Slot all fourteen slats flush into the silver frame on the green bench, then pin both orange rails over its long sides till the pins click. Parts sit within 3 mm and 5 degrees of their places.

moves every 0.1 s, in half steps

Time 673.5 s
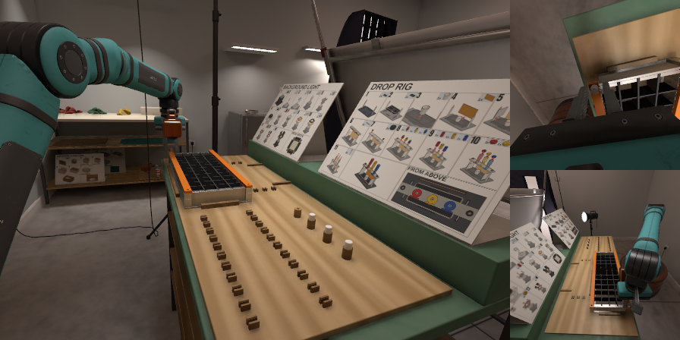C516 R419561512499600500593500537028

hold
hold
R499496497
hold
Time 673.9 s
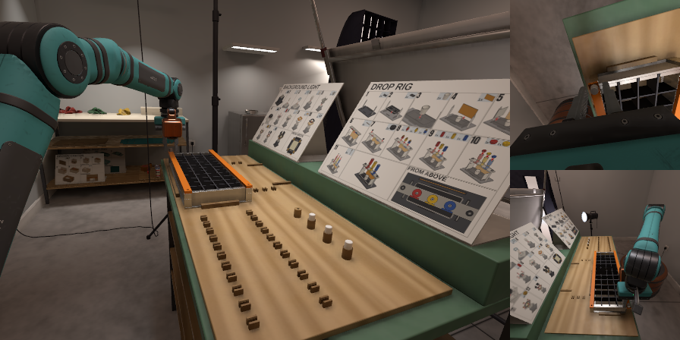C516 R419561512500600500593500537028

hold
R506472491
R517450479
R541446452
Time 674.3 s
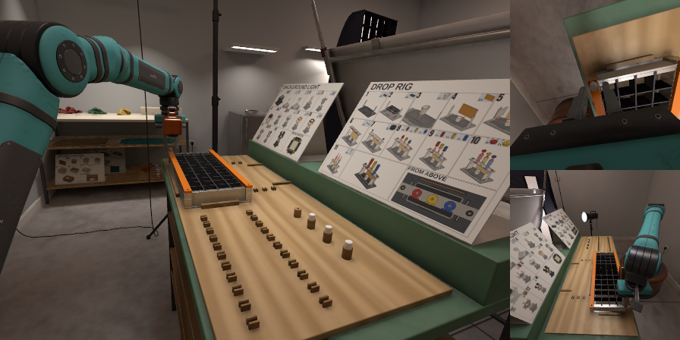C516 R420557511500600500593500537028

R566462425
R582482407
R588490401
R589496400
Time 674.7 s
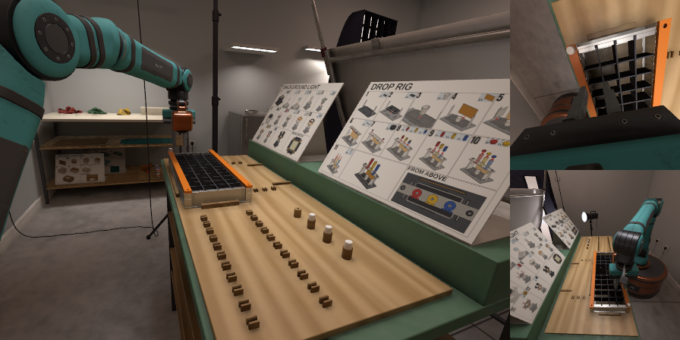C516 R433552496499600501593501537028

R589496400
R589496400
R588496402
R588498402
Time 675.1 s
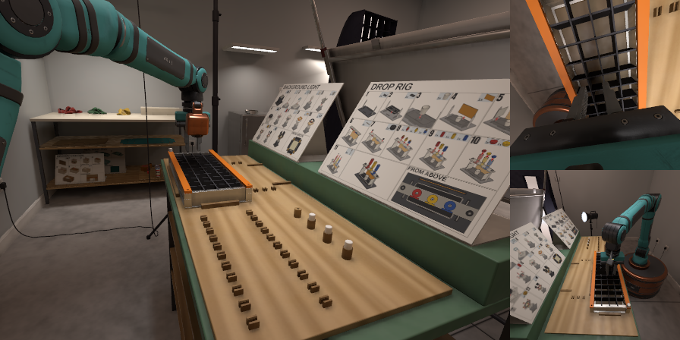C516 R450552479499600501593501537028

R588496402
R589496400
R589496400
R589496400
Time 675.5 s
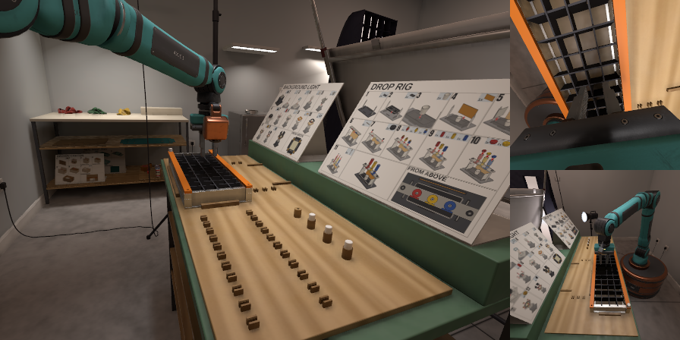C516 R466552461499600501593501537028

R588498402
R588498402
R588498402
R590496402
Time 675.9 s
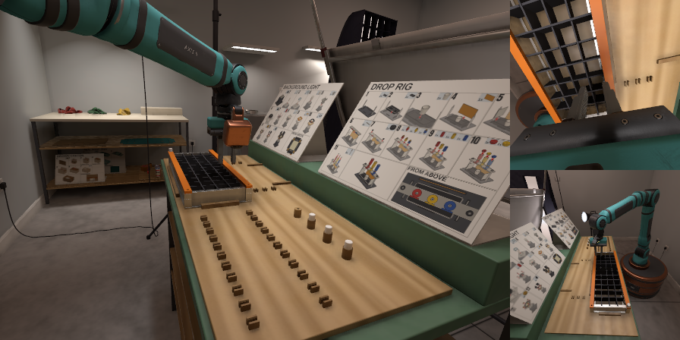C516 R483552443499600501593501537028

R591496400
R589496400
R589496400
R588498402
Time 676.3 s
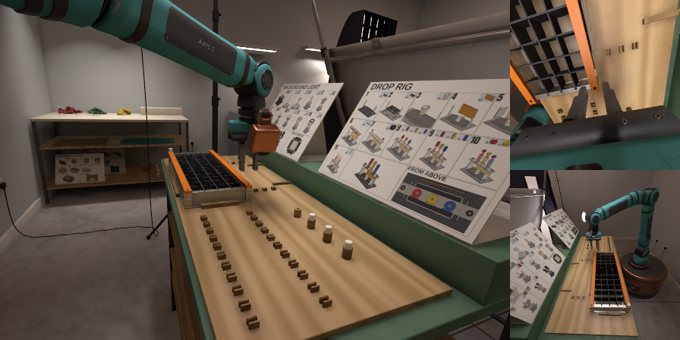C516 R499552425499600501593501537028

R590496402
R588498402
R588500402
R588506402
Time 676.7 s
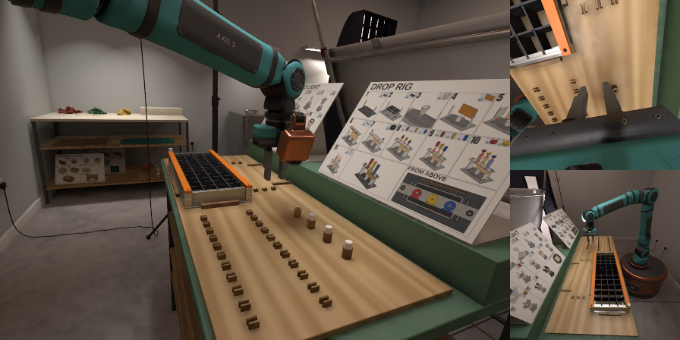C516 R515553407499600501593501537028

R588514403
R580524411
R569534424
R548538448
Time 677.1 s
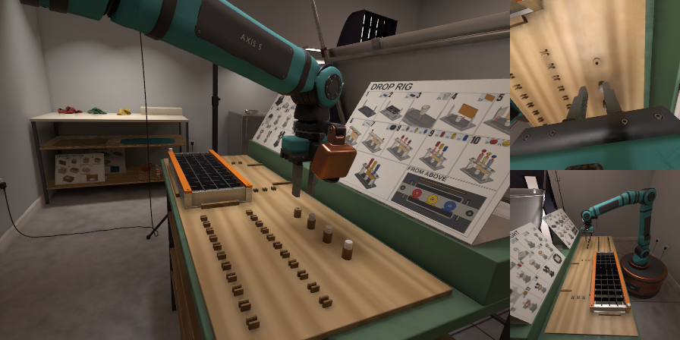C516 R530557391499600501593501537028

R527538470
R509524488
R501510496499498497500
hold
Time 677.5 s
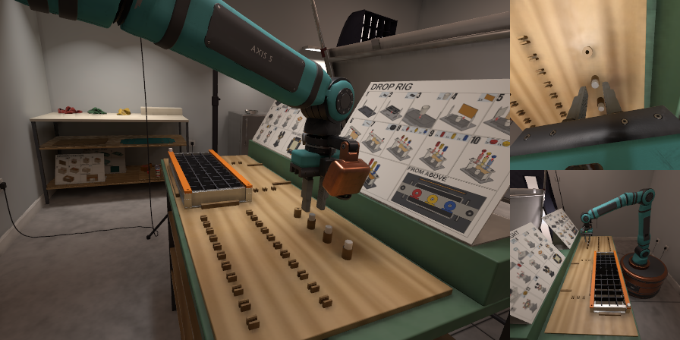C516 R534562387500600500593500537028

hold
hold
hold
hold
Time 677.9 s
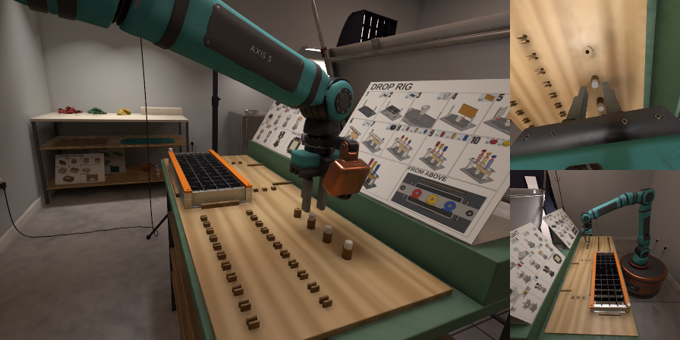C516 R534562387500600500593500537028

R497498501
hold
hold
hold
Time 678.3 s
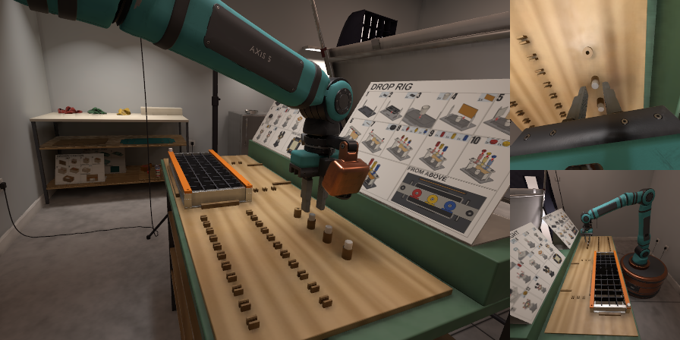C516 R534562387500600500593500537028

R500508500
R500520500
R500528500
R499526497
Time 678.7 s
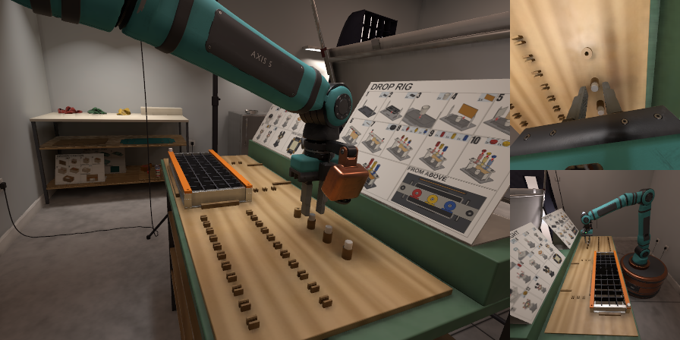C516 R534565388500600500593500537028

R499516497
hold
hold
R498496499500500500472
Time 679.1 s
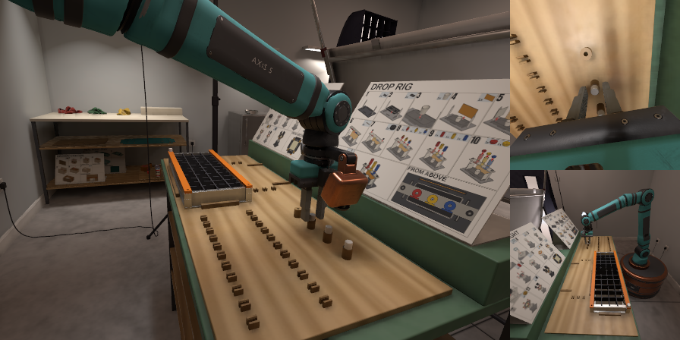C516 R534568387500600500593500537028

hold
hold
hold
hold
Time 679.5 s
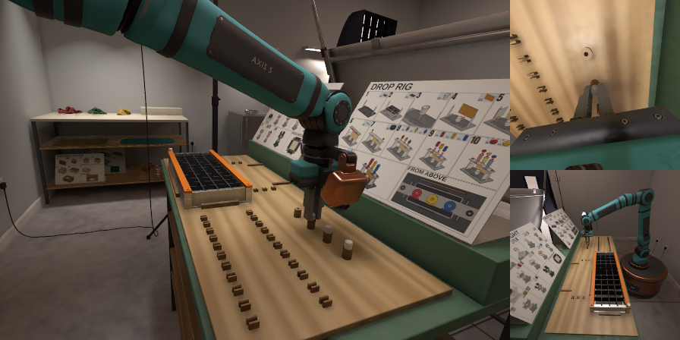C516 R534568387500600500593500537012

hold
R498470499
R497442503
R487414521
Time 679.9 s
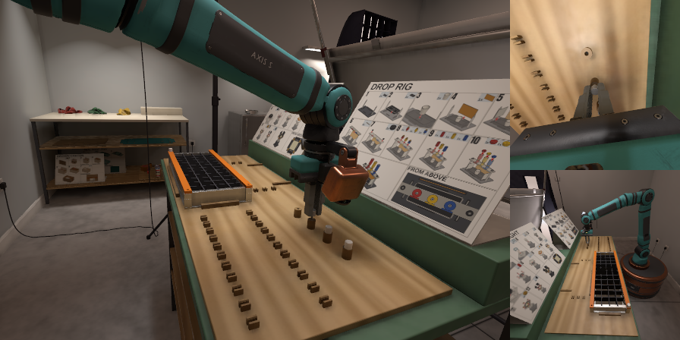C516 R534563388500600500593500537012

R474410543
R457428573
R445456594
R437482608
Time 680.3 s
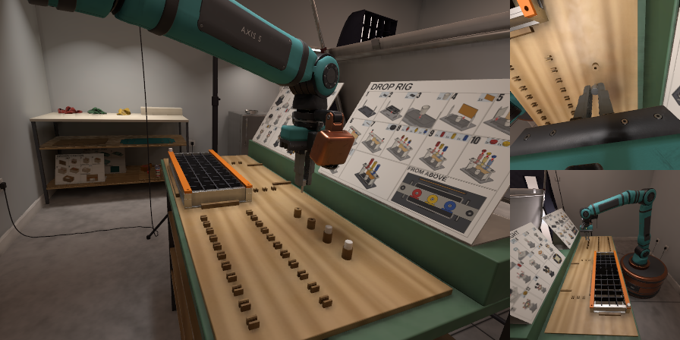C516 R528550399500600500593500537012

R435492612
R435496612
R436498610
R436498610502502501500
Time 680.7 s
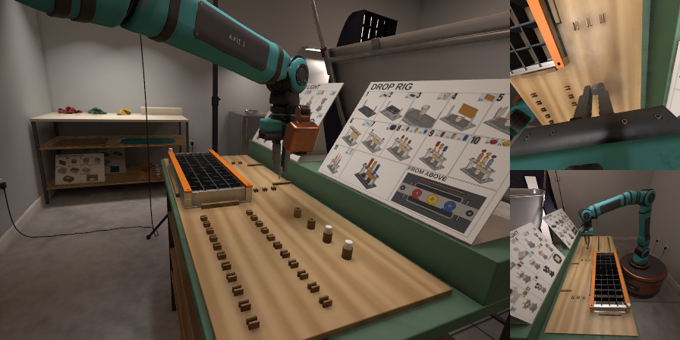C516 R516549420500600499593500537012

R436498610
R437500610
R437498611
R437498611
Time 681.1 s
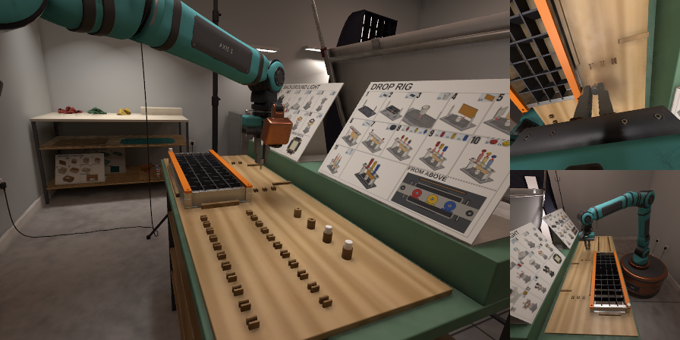C516 R504550441500600500593500537012

R437498611
R437498611
R437498611
R435496610
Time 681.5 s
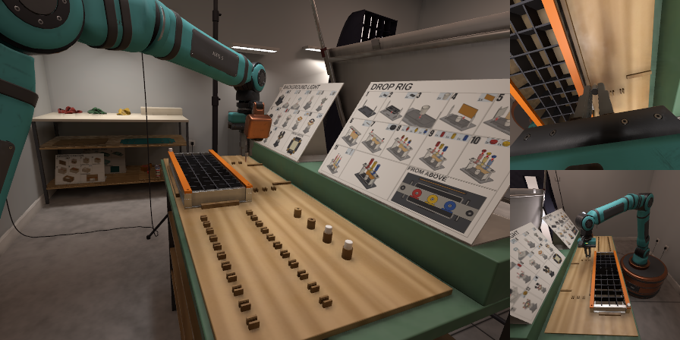C516 R493550461500600500593500537012

R436498608
R436496608
R438498609
R437498611
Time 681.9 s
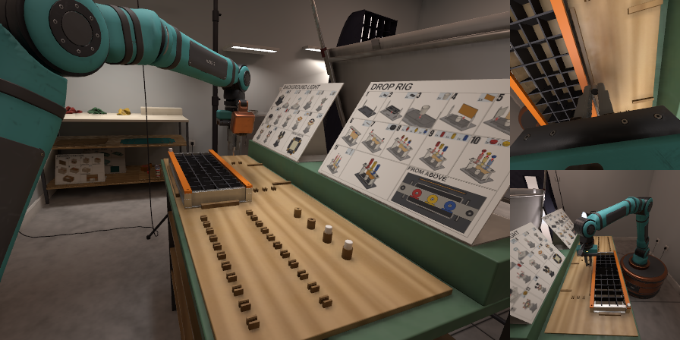C516 R481550482500600500593500537012

R437498611
R437496611
R438496609
R436498608
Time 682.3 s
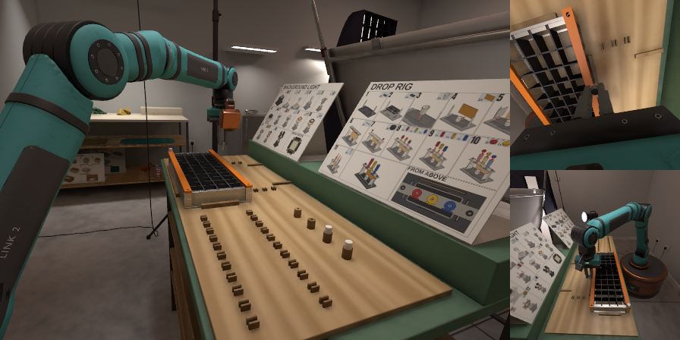C516 R470550503500600500593500537012

R436500608
R442506600
R448512589
R464518563
